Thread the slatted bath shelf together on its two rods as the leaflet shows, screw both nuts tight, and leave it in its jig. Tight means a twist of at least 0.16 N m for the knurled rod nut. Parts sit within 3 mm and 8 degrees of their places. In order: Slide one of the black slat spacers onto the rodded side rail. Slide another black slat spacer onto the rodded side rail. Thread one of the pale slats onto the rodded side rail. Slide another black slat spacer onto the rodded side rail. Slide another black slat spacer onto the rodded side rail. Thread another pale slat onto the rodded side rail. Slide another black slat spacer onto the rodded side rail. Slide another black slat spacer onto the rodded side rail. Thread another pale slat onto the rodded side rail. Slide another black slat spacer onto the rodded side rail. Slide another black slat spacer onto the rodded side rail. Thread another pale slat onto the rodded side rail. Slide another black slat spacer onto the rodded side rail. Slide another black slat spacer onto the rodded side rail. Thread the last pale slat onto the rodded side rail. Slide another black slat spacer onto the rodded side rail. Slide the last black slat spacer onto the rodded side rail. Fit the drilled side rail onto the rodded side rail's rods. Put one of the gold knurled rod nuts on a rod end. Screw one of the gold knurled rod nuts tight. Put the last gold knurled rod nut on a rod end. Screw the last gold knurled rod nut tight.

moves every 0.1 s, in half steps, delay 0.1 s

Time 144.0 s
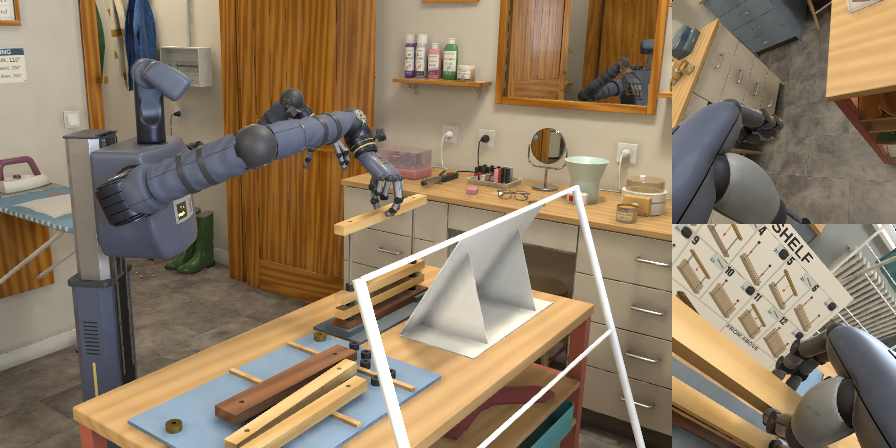C515 R529602667492599491578501437022t515528624i524565625m505565625r490543556l478542551e457558628 L493599795500600500401500515096t515512623i521394624m504394625r487393622l472396602e419604833

R500500500499498502500
R501502498497498501500
R501504498
hold
R500502500
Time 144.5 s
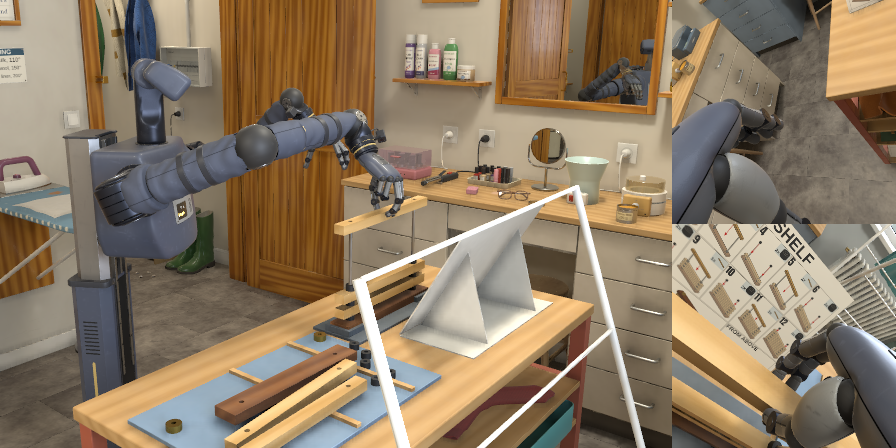C515 R529603667492599490578500438022t515528624i524565625m505565625r490543556l478542551e457559629 L493599795500600500401500515096t515512623i521394624m504394625r487393622l472396602e419604833

hold
R498500503
R496500502
hold
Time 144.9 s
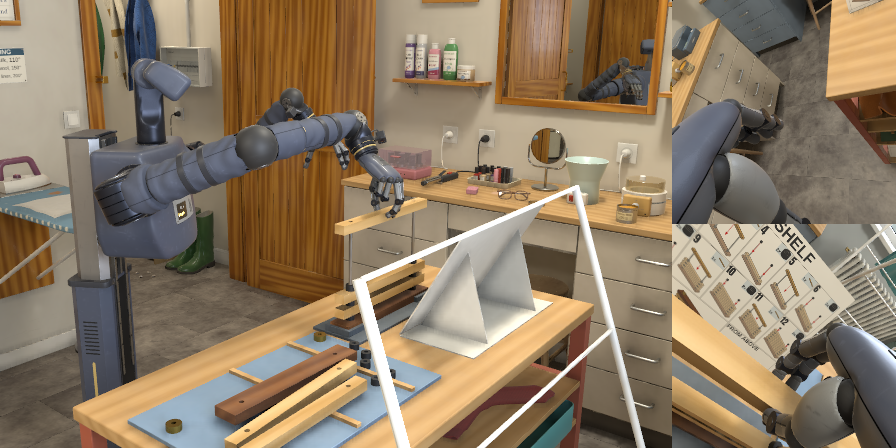C515 R529603668492599490578500438022t515528624i524565625m505565625r490543556l478542551e457559629 L493599795500600500401500515096t515512623i521394624m504394625r487393622l472396602e419604833

R497500498t502526491i498486495m500488495
R499500497e497494501
R502500497
hold
